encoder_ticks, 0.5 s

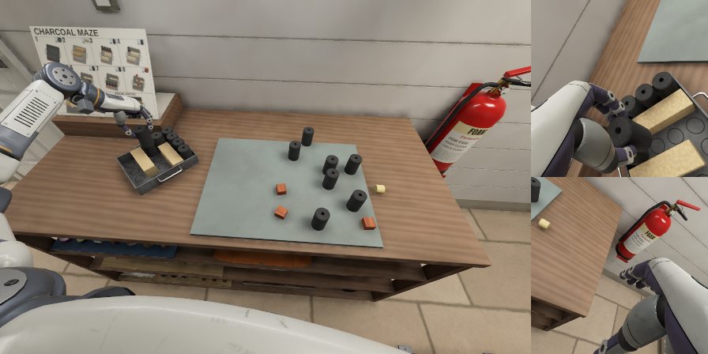R joints -28 60 64 120 77 -93 3, 360 -516 262, 0 0 -100, 100 0 0, 96, tips 15 -12 123, 21 106 124, 4 106 125, -13 107 122, -28 104 102. L joints 48 67 -36 66 97 -71 -48, 574 531 149, 0 0 -100, -81 58 0, 33, tips 15 -21 124, 24 -69 126, 6 -69 125, -10 -42 56, -22 -42 51. Torso joints 666. Base. Head 12 52. Camera 124 15 601, 60 13 -79, 21 -98 0
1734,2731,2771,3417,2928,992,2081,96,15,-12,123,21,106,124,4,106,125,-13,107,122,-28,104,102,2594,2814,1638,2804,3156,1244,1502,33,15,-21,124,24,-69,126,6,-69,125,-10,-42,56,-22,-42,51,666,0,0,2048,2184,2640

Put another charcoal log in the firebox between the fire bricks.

1734,2730,2772,3417,2928,992,2081,96,15,-12,123,21,106,124,4,106,125,-13,107,122,-28,104,102,2539,2780,1638,2760,3159,1295,1451,18,17,-42,119,23,-58,123,6,-59,122,-11,-42,56,-21,-41,52,666,0,0,2048,2183,2640
